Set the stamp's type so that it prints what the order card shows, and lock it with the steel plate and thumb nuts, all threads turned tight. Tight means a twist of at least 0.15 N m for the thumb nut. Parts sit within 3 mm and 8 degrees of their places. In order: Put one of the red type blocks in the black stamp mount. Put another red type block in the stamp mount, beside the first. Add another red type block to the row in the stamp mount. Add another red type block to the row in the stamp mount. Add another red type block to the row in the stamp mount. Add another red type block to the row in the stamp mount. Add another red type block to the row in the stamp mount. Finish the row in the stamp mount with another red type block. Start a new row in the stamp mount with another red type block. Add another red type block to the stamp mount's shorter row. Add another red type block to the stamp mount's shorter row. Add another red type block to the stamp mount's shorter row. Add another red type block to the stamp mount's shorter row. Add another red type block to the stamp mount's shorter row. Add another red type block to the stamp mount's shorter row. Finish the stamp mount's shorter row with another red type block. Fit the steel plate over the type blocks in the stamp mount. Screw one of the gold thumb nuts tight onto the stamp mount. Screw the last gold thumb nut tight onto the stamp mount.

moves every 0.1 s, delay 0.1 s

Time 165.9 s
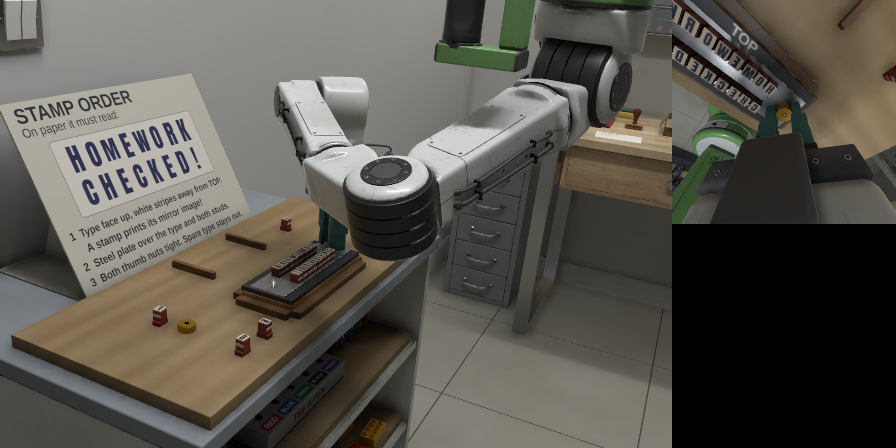C520 R503609511500600500477500597022e517561430

R500500500500559500500
R500500500500559500500
R500500500500559500500e496483497
R500500500500559500500
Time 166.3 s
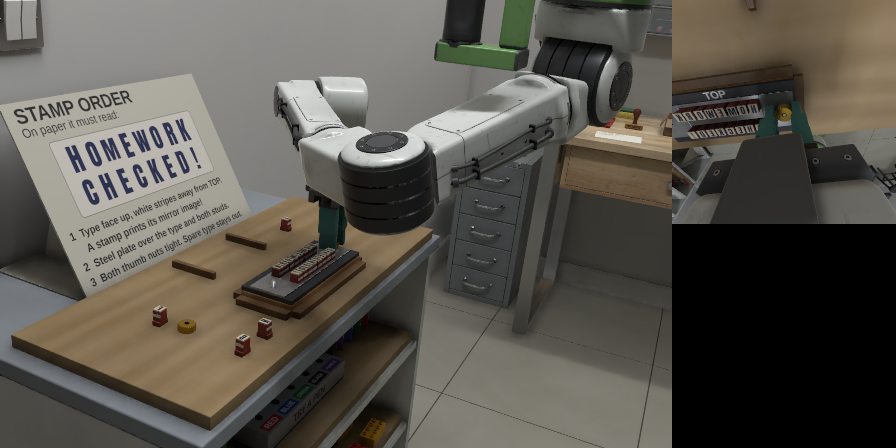C520 R503609511500600500560500580022e515553429

R500500500500559500500
R500500500500559500500e497486498
R500500500500559500500
R500500500500558500500e499495499
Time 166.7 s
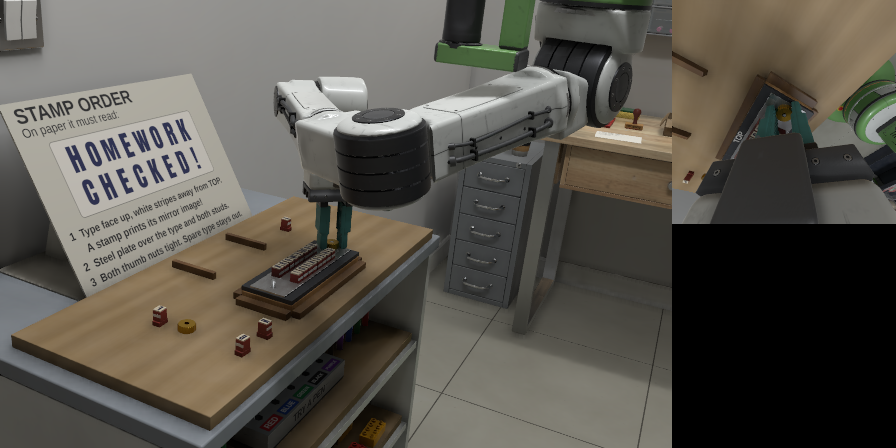C520 R503609511500600500600500506022e514547429

R500500500500556500500
R500500500500556500500e500499499
R500500500500556500500e501502498
R500500500501556500500
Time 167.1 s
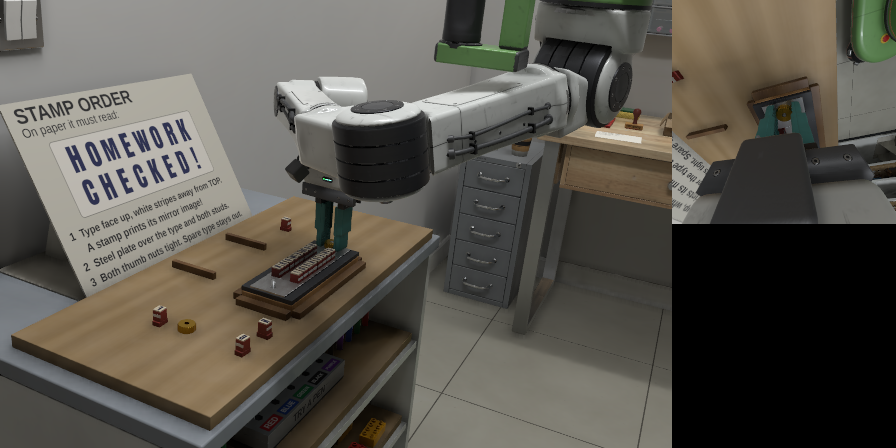C520 R503609511500600500572500431022e514547430

R500500500501556500500e501501500
R500500500500556501500
R500500500500556501500e501503499
R500500500500556500500
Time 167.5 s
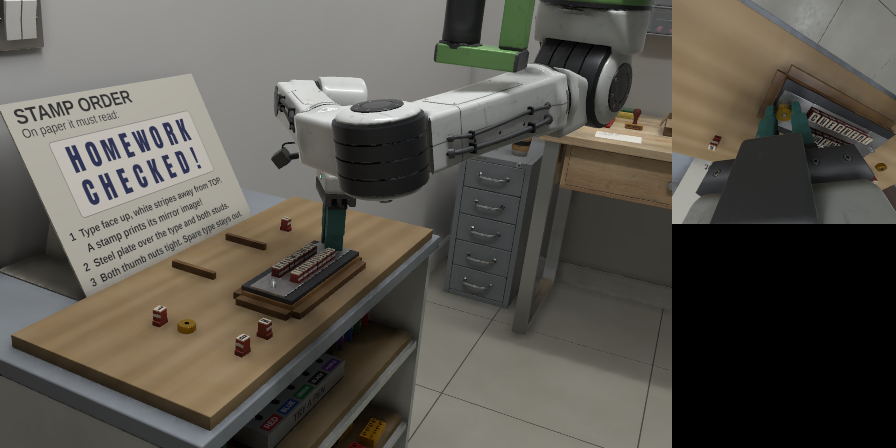C520 R503609511500600500498500400022e514546429

R500500500500556500500e500501501
R500500500500544500500
R500500500500522500500
hold
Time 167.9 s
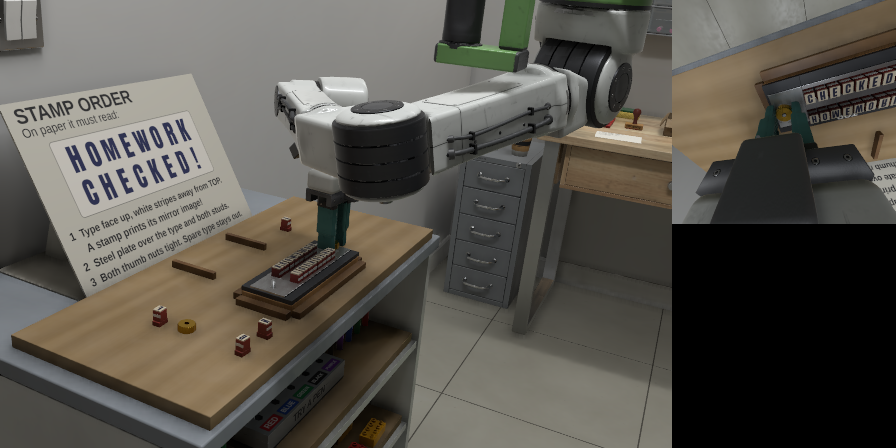C520 R503609511500600500441500419022e514546429

hold
R500500500500500500510
R500500500500500500507
hold
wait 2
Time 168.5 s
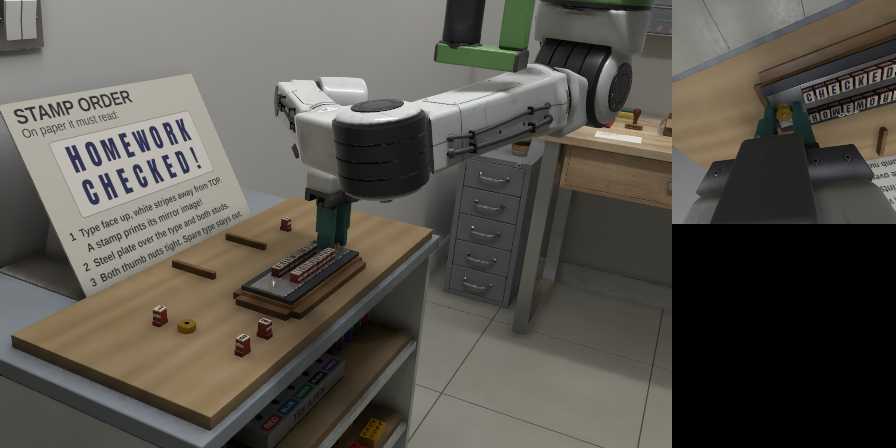C520 R503609511500600500441500419029e514546429

hold
R500500500500496500500
R500500500500476500500
R500499500500454500500
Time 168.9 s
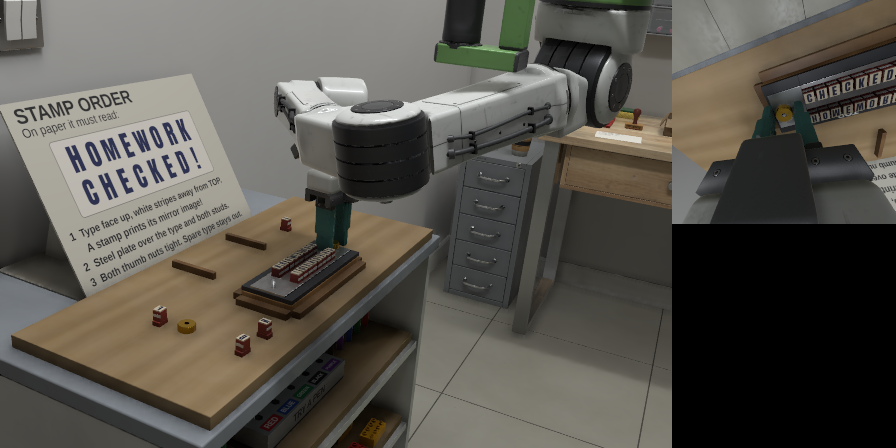C520 R503609511500600500453500412029e514547429

R500499500500444500500
R501500500500442500500
R501500500500441500500
R500500500500441500500
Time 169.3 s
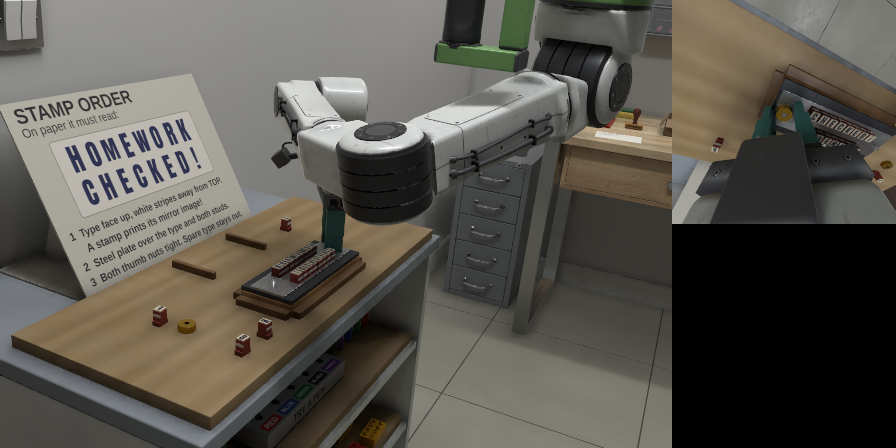C520 R503609511500600500535500406029e516554429

R500500500500441500500e503513503
R500499500500441500500
R500499500500441500500
R500500500500441500500
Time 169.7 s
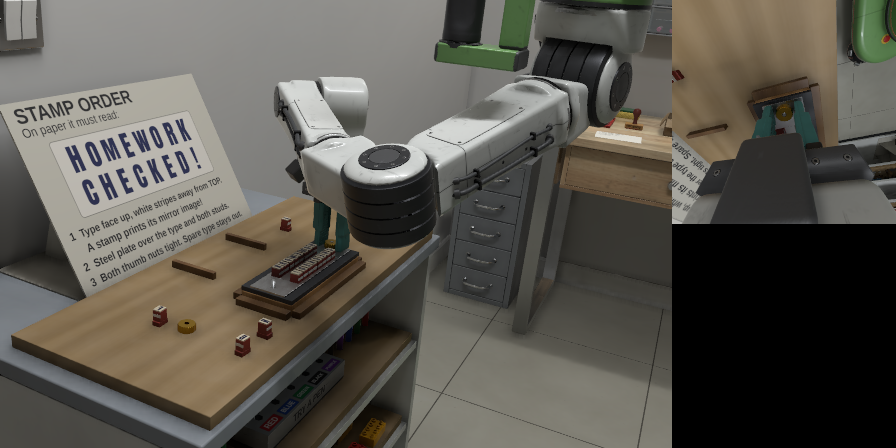C520 R503609511500600500590500457029e517559430

R501500500500441500500
R500500500500441500500
R500500500500442499500e505518505
R500500500500443499500e500504503
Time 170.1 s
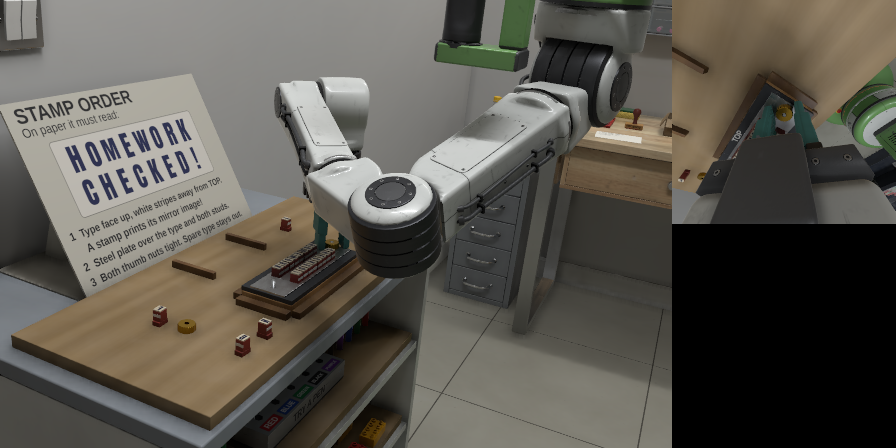C520 R503609511500600501586500550029e520570432

R501500500499444500500e499501502
R500499500499444500500e500503502
R500500501500444500500e500502501
R500500500500444500500e500501500
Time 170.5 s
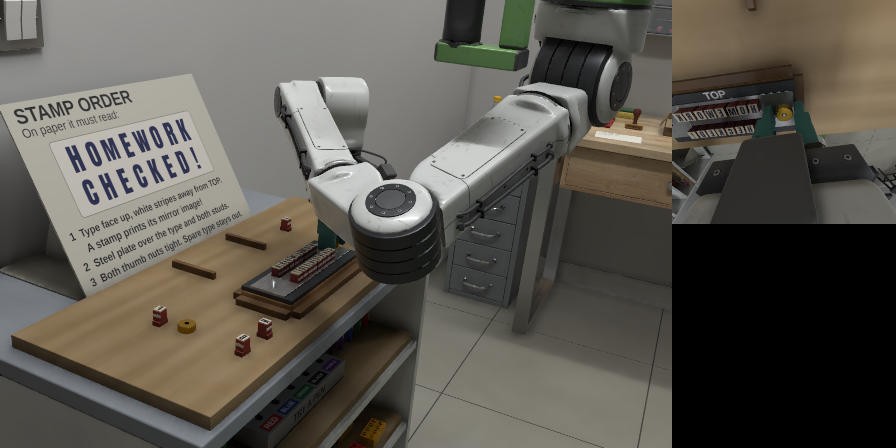C520 R503609511500600500521500598029e520570433

R500499500500444500500e500499499
R500499500501444500500e501501501
R500500500500444500500e499498499
R501500500500444500500e501503500
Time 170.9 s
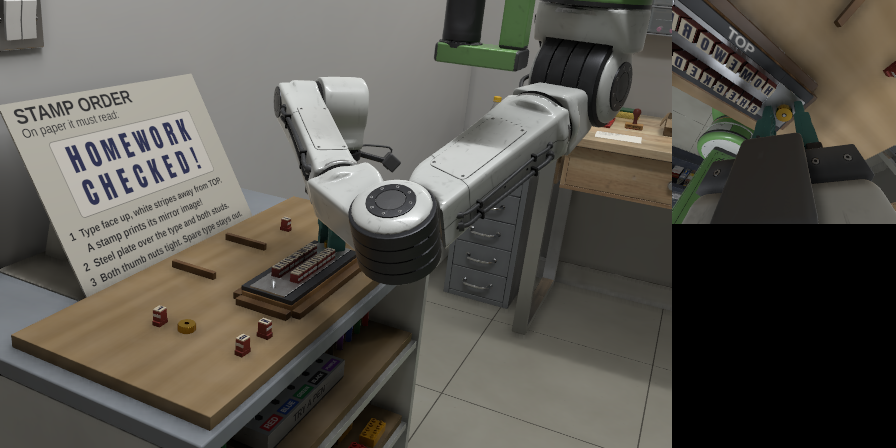C520 R503609511500600500442500582029e520570433

R500499500500444500500e500498499
R500500500501444500500e502503500
R500500500500454500483
R501500500500476500500
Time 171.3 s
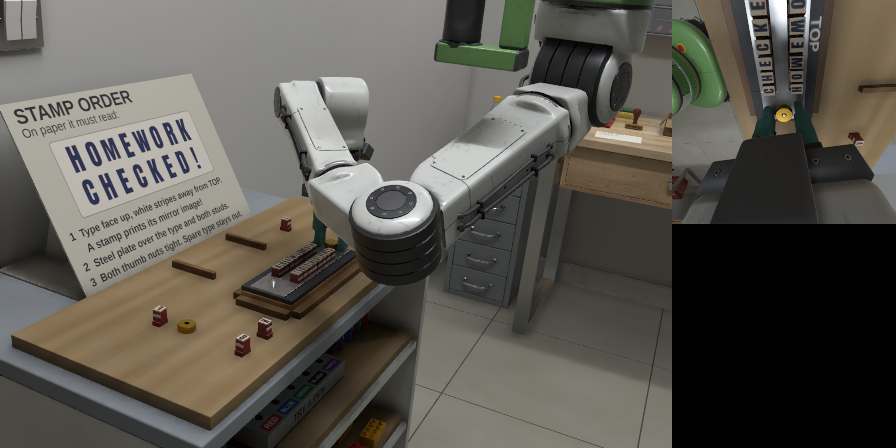C520 R503609511500600500402500518029e521572433

hold
hold
hold
R500500500500500500500
hold
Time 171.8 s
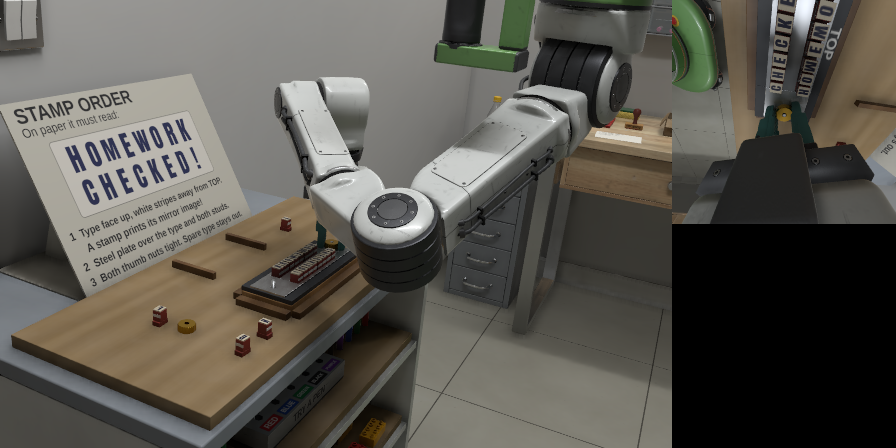C520 R503609511500600500401500512022e521573434

hold
R500500500500523500500e490465490
R500500500500546500500e485447486
R500500500500556500500
R500500500500557500500e494477497
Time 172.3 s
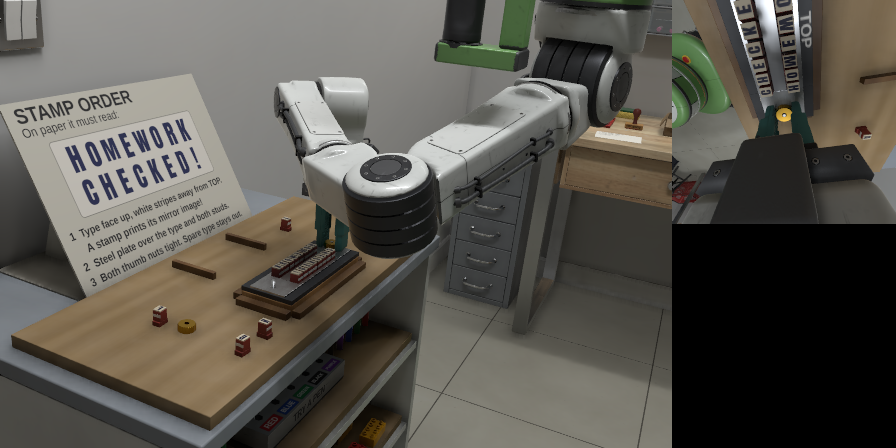C520 R503609511500600500421500561022e517559430

R500500500500557500500
R500500500500557501500
R500500500500557501500e496484499
R500500500500557500500
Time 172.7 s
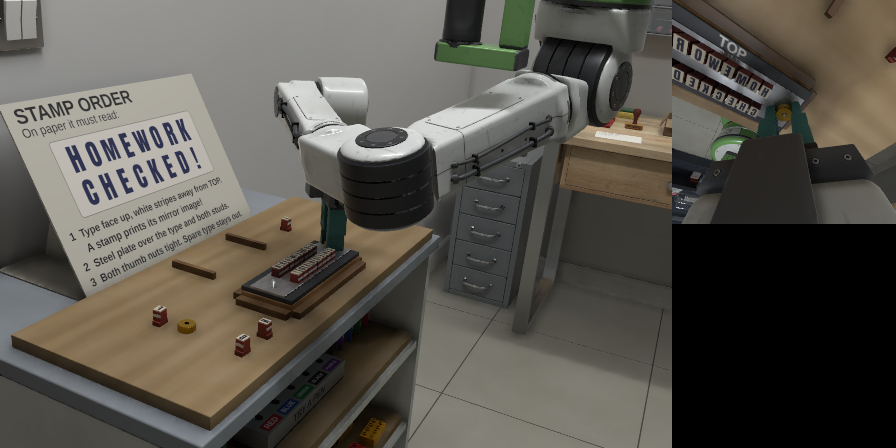C520 R503609511500600500482500598022e516554429

R500500500500556500500
R500500500500556500500e497486499
R500500500500557500500e498492500
R500500500500557500500
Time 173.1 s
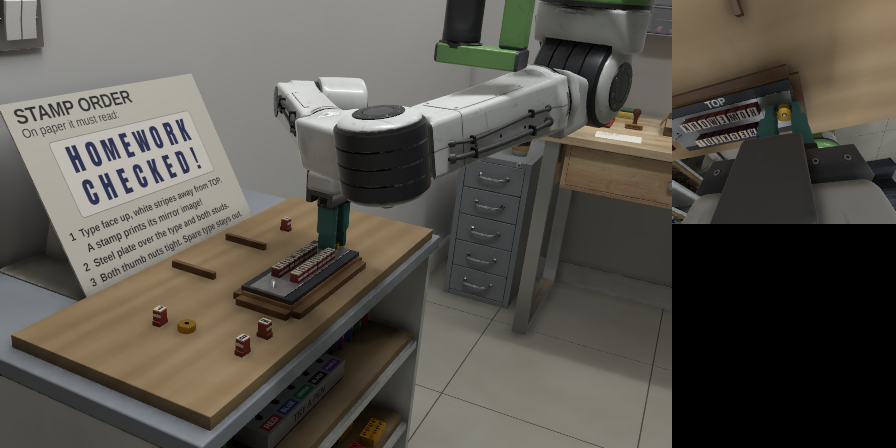C520 R503609511500600500569500572022e514547429

R500500501500556501500e500500499
R500500501500556501500e500501500
R500500501500557500500e500502499
R500500500500557500500
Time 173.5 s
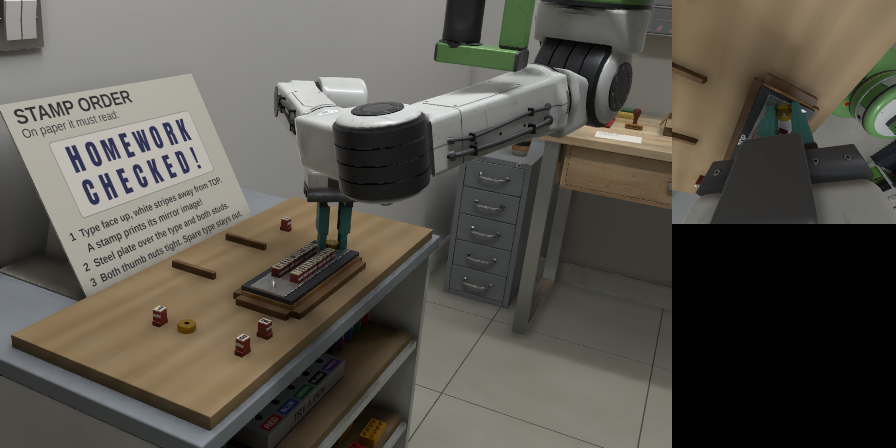C520 R503609511500600500600500508022e514547429

R500500500500556500500e500499499
R500500500500556500500e501503499
R500500501500557500500
R500500501500556500500e500501499
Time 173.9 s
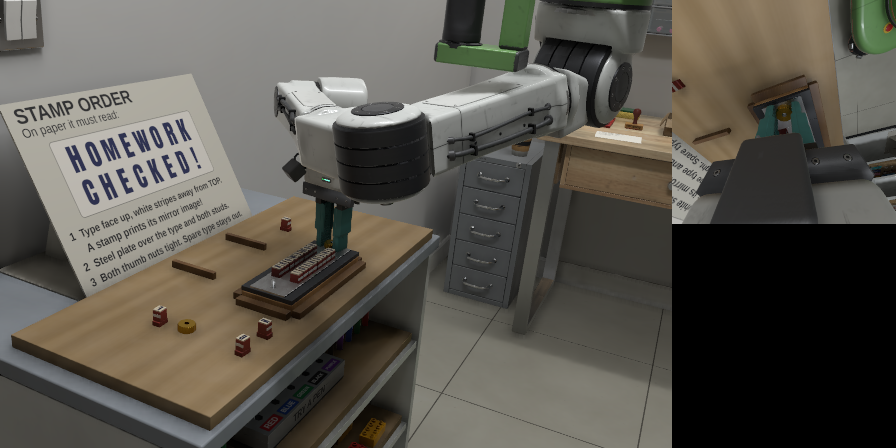C520 R503609511500600500566500424022e514546429

R500500500500552500500
R500500500500547500500e501502498
R500500500500542500500
R500500500500538500500e500500500
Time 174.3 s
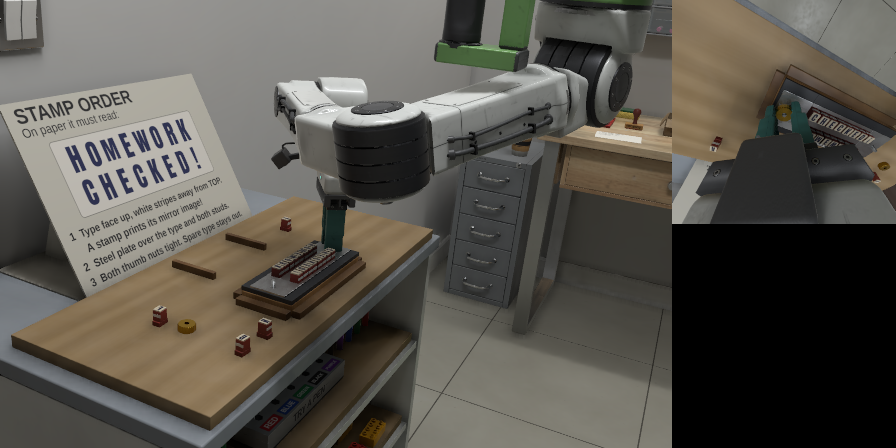C520 R503609511500600500502500400022e514546430

R500500500501536500500e502503499
R500500500500534500500
R501500500500532500500
R500500500500529500500e500501501
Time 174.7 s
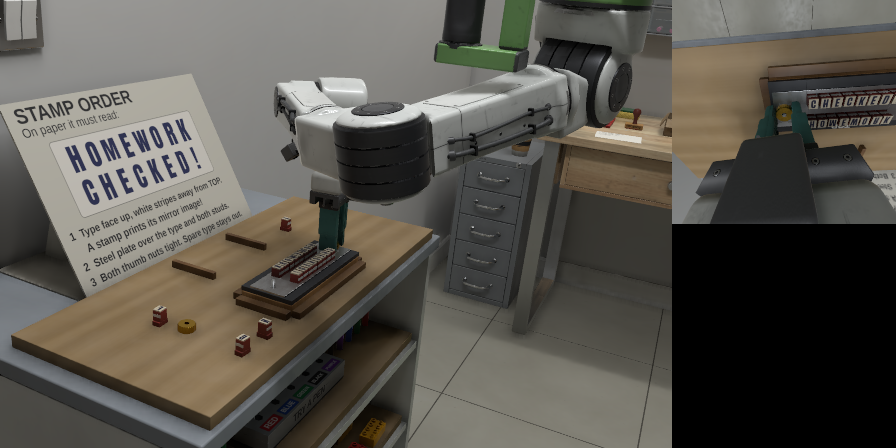C520 R503609511500600500454500411023e514546429

R500500500500518500500
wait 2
R500500500500501500510
R500500500500501500507
hold
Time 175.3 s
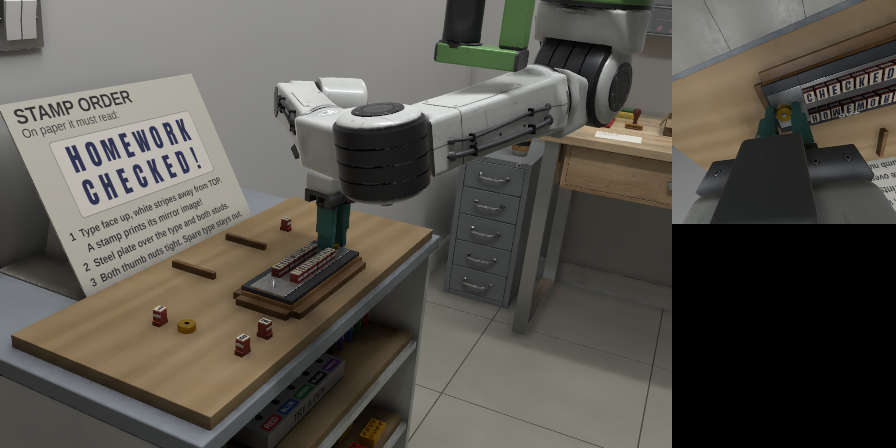C520 R503609511500600500442500419022e514547429

hold
hold
hold
R501498500
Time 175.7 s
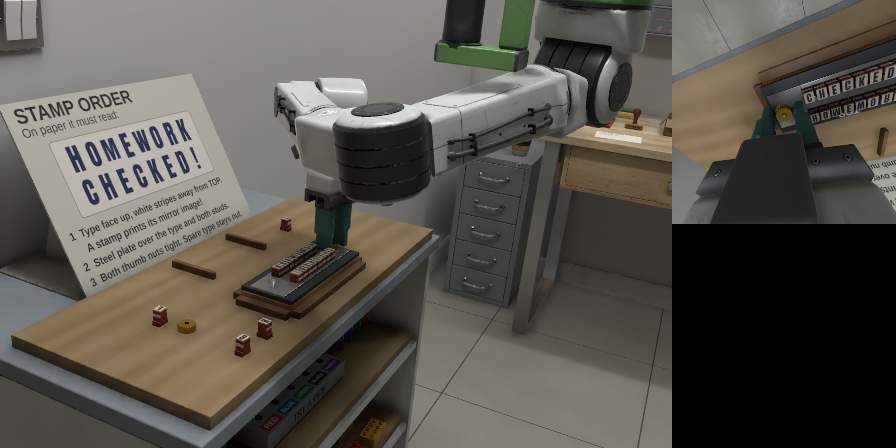C520 R503609511500600500441500419029e514547429

R501489500e500499500
R500481499500499500500e501501499
R497486496500491500500e503503498
R494495491500480500500
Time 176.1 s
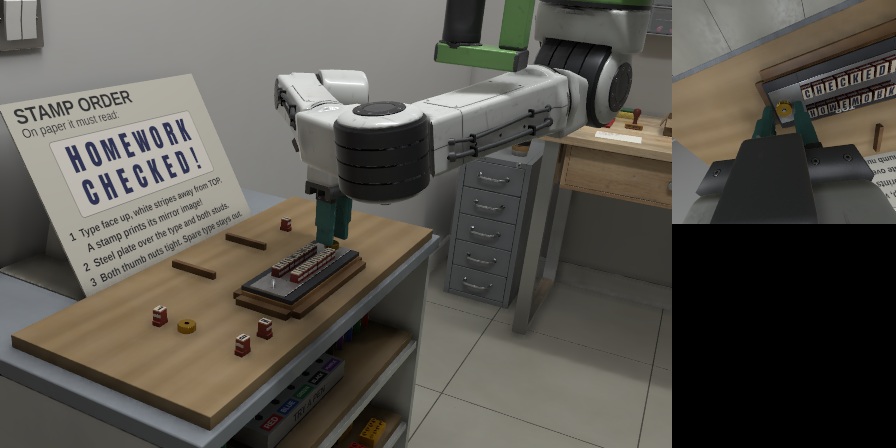C520 R503604511500600500443500418029e515547429

R489499485500467500500
R486500480500456500500
R484500478500451500500
R484500478500451500500
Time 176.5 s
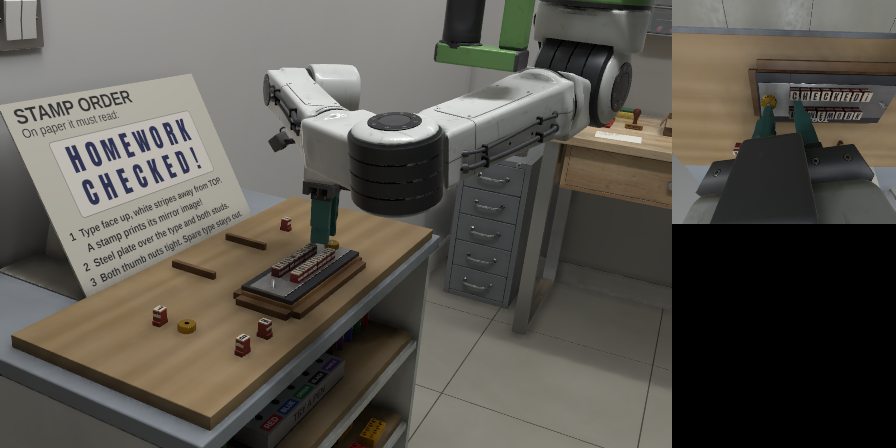C520 R498604504500600500492500400029e520550424

R484500477500451500500e515505488
R484500477500450500500e513504491
R484499478500450500500e512505492
R484500478500450500500e511507494
